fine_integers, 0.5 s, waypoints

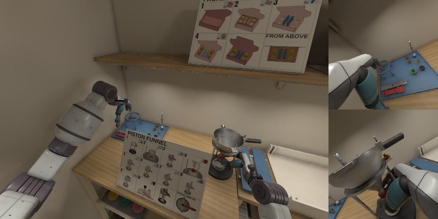R 643 -263 96, 56 68 -47, 77 -63 0, 38, tips 22 29 153, 30 87 155, 5 88 155. L 780 333 228, 0 6 -100, -100 3 0, 119, tips 22 30 142, 30 -146 143, 5 -146 144. Base. Camera 139 12 695, 85 9 -52, 10 -99 0
64335,-26322,9647,-21392,-10153,-12877,3818,2151,2914,15297,3037,8736,15477,525,8807,15492,77984,33305,22830,-21583,22228,743,11900,2159,3044,14182,2976,-14609,14298,534,-14613,14442,0,0,0

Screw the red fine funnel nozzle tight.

64368,-26412,9527,-21399,-10136,-12884,3580,2142,3057,15347,2937,8436,15477,625,8456,15492,77926,33100,22704,-21710,22107,748,11900,2102,3013,14148,2979,-14592,14306,534,-14597,14445,-7,-23,0
